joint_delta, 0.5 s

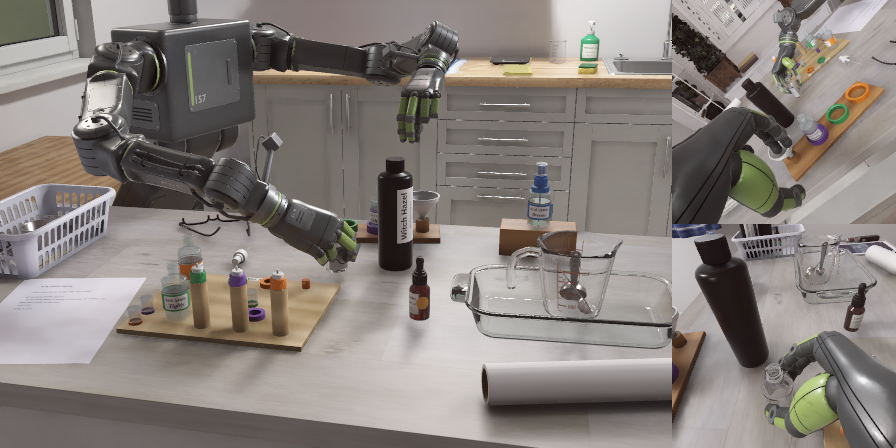R joints 67 47 -66 52 119 -53 -7, 637 -289 48, -9 65 -75, 99 13 -1, 29, tips 15 23 124, 24 66 125, 6 67 125, -10 43 56, -22 42 50. L joints 79 29 -63 72 104 -69 -40, 578 58 166, 5 -20 -98, -23 95 -21, 46, tips 15 -16 124, 24 -77 125, 6 -77 125, -10 -41 66, -21 -39 60. Torso joints 420. Base. Camera 1357 -1278 512, -56 76 -32, 81 58 -3

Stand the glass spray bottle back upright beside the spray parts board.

R514490484486482485518486t502523494i498489497m499489496r500500500l501499501 Lt500499500i500500500m501500500r500500500l500501500 B500500500
